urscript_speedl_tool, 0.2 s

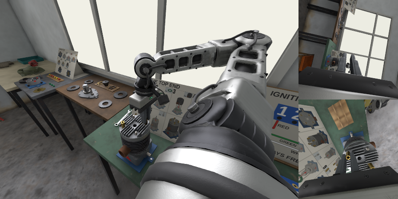R -14 314 328, 0 100 0, -60 0 -80, 13. L -516 307 -103, 16 0 99, 0 -100 0, 13. Base. Head -60 34. Camera 526, 0 57 82, 100 0 0

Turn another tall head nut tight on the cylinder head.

speedl(in_tool([0.000, 0.000, 0.000, 0.00, 0.00, 0.00]), a=5) # right
rq_move(255) # right
speedl(in_tool([0.000, 0.000, 0.000, 0.00, 0.00, 0.00]), a=5) # left
rq_move(226) # left
set_base([0.000, 0.000, 0.00])
set_head([0.00, 0.00])
